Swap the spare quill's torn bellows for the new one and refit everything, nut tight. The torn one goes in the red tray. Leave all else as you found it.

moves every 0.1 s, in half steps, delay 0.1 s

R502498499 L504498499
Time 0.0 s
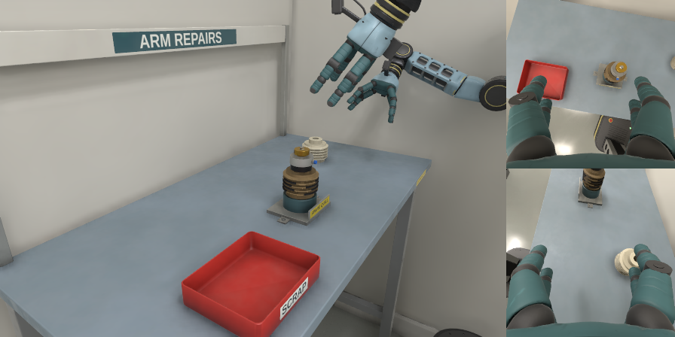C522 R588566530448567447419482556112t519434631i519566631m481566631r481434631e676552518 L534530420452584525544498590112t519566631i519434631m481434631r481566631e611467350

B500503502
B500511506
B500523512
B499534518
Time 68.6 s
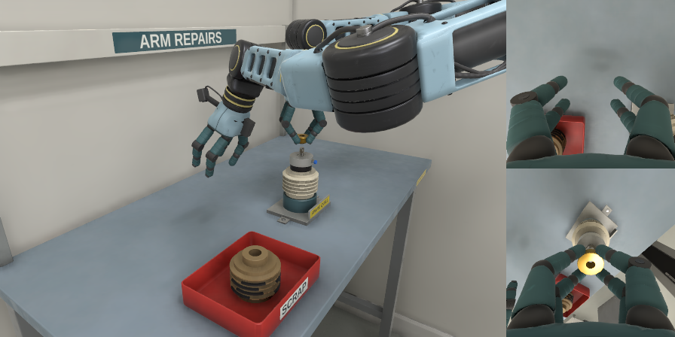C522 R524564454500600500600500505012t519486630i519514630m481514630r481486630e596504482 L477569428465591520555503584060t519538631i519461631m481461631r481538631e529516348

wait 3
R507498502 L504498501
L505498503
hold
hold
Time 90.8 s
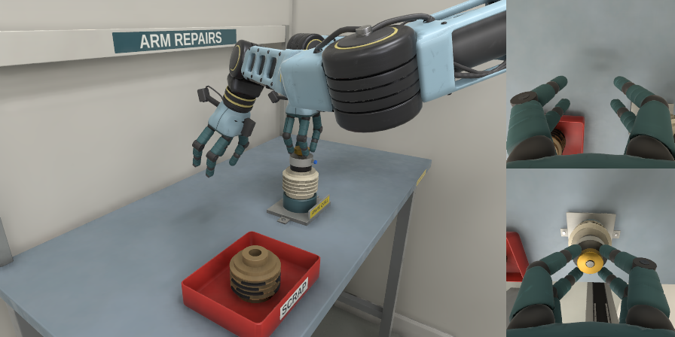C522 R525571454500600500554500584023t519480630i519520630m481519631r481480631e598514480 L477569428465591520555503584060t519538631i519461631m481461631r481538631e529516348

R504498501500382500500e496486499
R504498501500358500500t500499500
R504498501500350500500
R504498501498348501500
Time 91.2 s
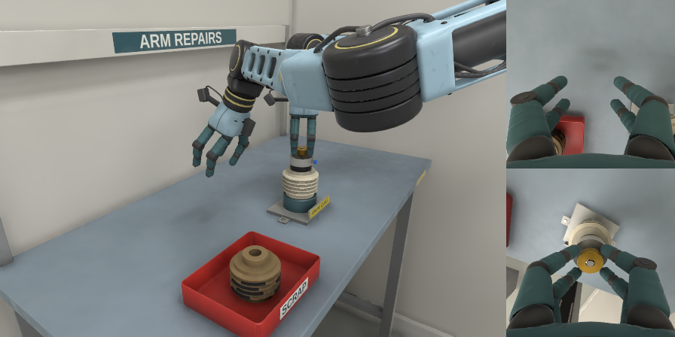C522 R525571454500600500492500600026t518479631i519521631m481521631r481479631e598512480 L477569428465591520555503584060t519538631i519461631m481461631r481538631e529516348

R504498501498348501500
R504498499498346501500e495488497
R504498499500346500500
R502498501500346500500
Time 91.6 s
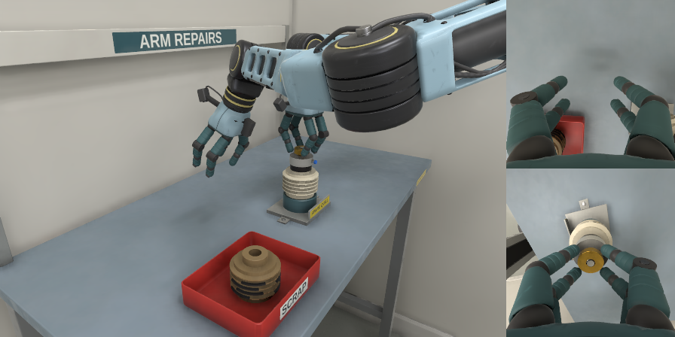C522 R525571454500600500418500557027t519478631i519521631m481521631r481479631e597511480 L477569428465591520555503584060t519538631i519461631m481461631r481538631e529516348

R502498501500348500500
R504498501500348500500
R504498501500346500500e498490499
R504498501498346501500
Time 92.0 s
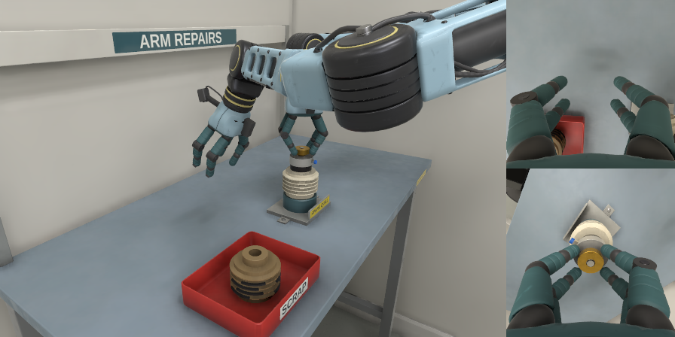C522 R525571454500600500404500473027t519478631i519521631m481521631r481479631e597510481 L477569428465591520555503584060t519538631i519461631m481461631r481538631e529516348

R504498501498346501500
R504498499498346501500
R504498499501346502500
R504500499501348502500e495490495
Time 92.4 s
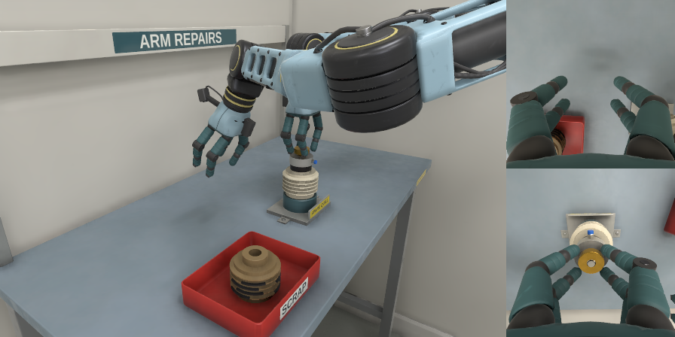C522 R525571454500600499451500413027t519478631i519521631m481521631r481479631e597509481 L477569428465591520555503584060t519538631i519461631m481461631r481538631e529516348

R504500501500348500500
R504498501500346500500
R504498501500346500500
R504498501501346502500
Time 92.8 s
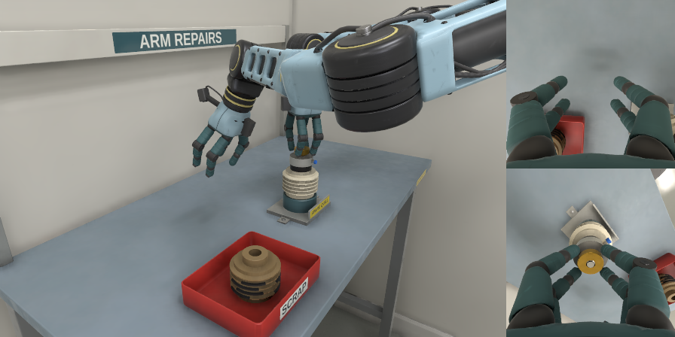C522 R525571454500600500537500407027t519478631i519521631m481521631r481479631e597508481 L477569428465591520555503584060t519538631i519461631m481461631r481538631e529516348

R504498501501348502500
R504498501500346500500e496492495
R504498501500374500500
R502498499500420500500
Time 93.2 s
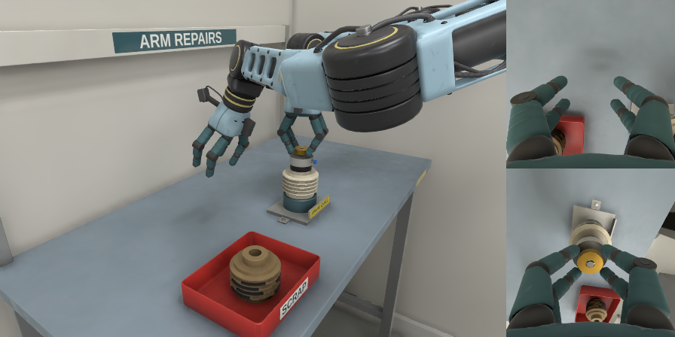C522 R525571454500600500598500480027t519478631i519521631m481521631r481479631e597507481 L477569428465591520555503584060t519538631i519461631m481461631r481538631e529516348

hold
hold
hold
hold
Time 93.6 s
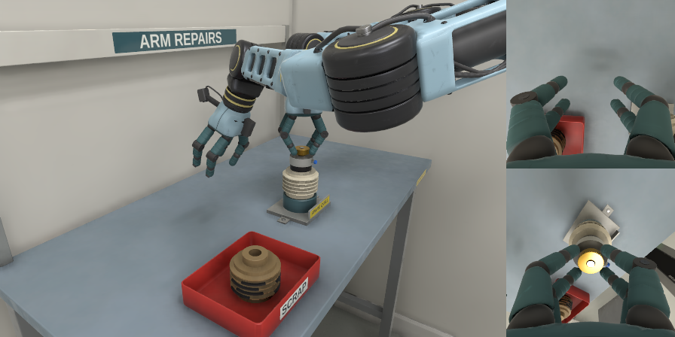C522 R525571454500600500600500504027t519478631i519521631m481521631r481479631e597507481 L477569428465591520555503584060t519538631i519461631m481461631r481538631e529516348

Rt500505500i500495500m500495500r500505500
hold
Rt500505500i500495500r500505500
Rt500505500i500495500m500495500r500505500
Rt500502499i500496499m500496499r500504499
Rt500505498i500491497m500492497r500509497
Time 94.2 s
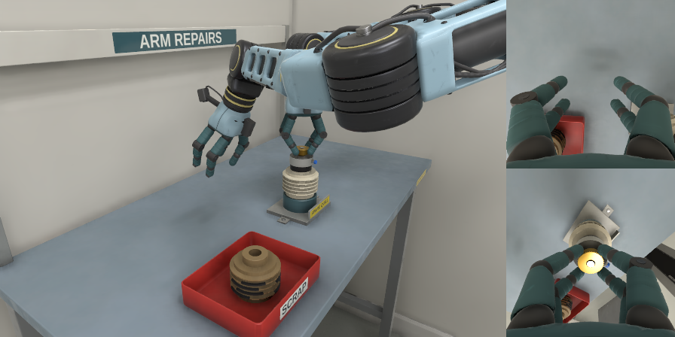C522 R525571454500600500600500504014t519485630i519516631m481515631r481484631e597507481 L477569428465591520555503584060t519538631i519461631m481461631r481538631e529516348

Rt500508497i500485494m500487495r500514494
Rt500508497m500487495
R504498501500508500500t500505498i500489495m500491496r500511495
R504498501500548500500
R504498501500596500500
R504498501500632500500r500510496e501502498
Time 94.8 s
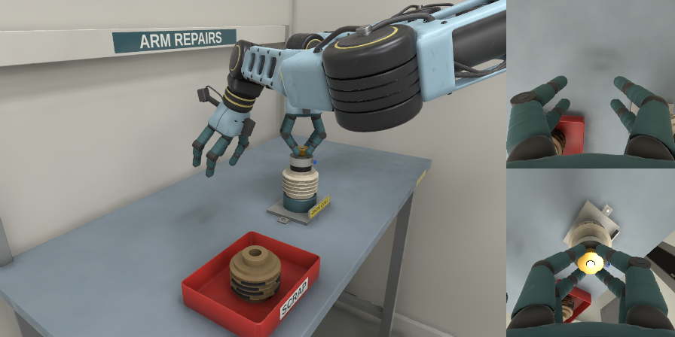C522 R525571454501600500600499490012t519486630i519514630m481514630r481485630e597507481 L477569428465591520555503584060t519538631i519461631m481461631r481538631e529516348

R504498501500648500500
R504498501500652500500t500506498i500488495m500489496r500512495
R504498501500654500500
R504498501500654500500e499502496
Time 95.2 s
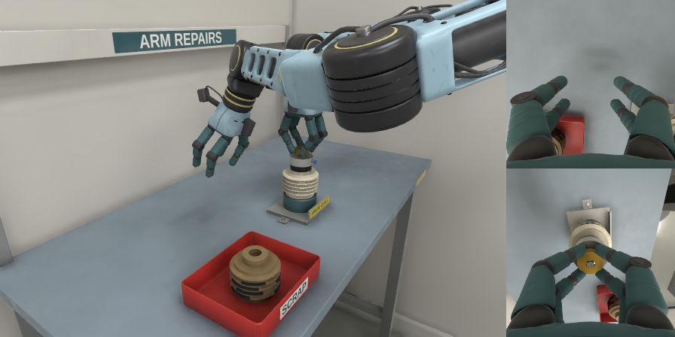C522 R525571454500600500559500419012t519486630i519514630m481514630r481485630e597508481 L477569428465591520555503584060t519538631i519461631m481461631r481538631e529516348

R504498501500654500500
R504498501500654500500
R504498501500654500500
R504498501500654500500
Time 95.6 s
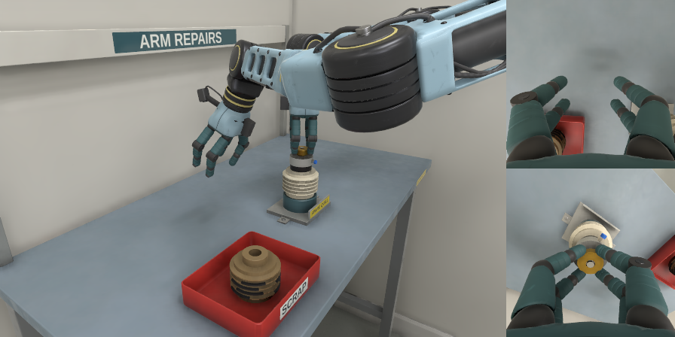C522 R525571454500600500475500403011t519487630i519514630m481514630r481485630e597509481 L477569428465591520555503584060t519538631i519461631m481461631r481538631e529516348

R504498501500654500500e498504494
R504498501500654500500
R504498501500654500500
R504498501500652500500
